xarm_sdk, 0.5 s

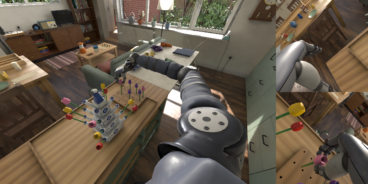R 629 -414 229, 3 3 -100, 93 38 4, 19, tips 15 28 124, 24 63 125, 6 62 125, -10 41 59, -21 39 53. L 535 295 454, 0 0 -100, -100 0 0, 96, tips 15 12 123, 21 -106 124, 4 -106 125, -13 -107 122, -28 -104 102. Base. Head -46 43. Camera 109 -59 702, 51 -52 -68, -72 -70 0
right.set_servo_cartesian([629.4, -414.2, 228.9, 177.8, -1.1, 112.3])
right.set_gripper_position(172)
right.move_thumb(15.2, 28.1, 124.4)
right.move_index(23.8, 62.9, 125.0)
right.move_middle(5.7, 62.2, 125.3)
right.move_ring(-10.0, 41.1, 58.7)
right.move_little(-21.1, 39.4, 53.3)
left.set_servo_cartesian([534.7, 295.2, 453.6, 180.0, 0.0, -90.0])
left.set_gripper_position(850)
left.move_thumb(15.1, 12.0, 123.1)
left.move_index(21.1, -105.7, 124.2)
left.move_middle(4.0, -106.2, 125.3)
left.move_ring(-12.5, -106.9, 121.5)
left.move_little(-28.1, -104.4, 102.2)
base.move(0.0, 0.0, 0.0)
head.move(-45.8, 43.0)

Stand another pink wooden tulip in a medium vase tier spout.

right.set_servo_cartesian([543.1, -369.4, 304.6, 166.9, -6.3, 115.9])
right.set_gripper_position(37)
right.move_thumb(16.2, 45.0, 119.5)
right.move_index(22.8, 55.4, 123.0)
right.move_middle(5.7, 53.2, 122.3)
right.move_ring(-9.9, 41.8, 56.6)
right.move_little(-21.2, 40.8, 51.2)
left.set_servo_cartesian([534.0, 295.3, 454.0, 180.0, 0.0, -90.0])
base.move(0.2, 0.0, 0.0)
head.move(-45.7, 43.0)
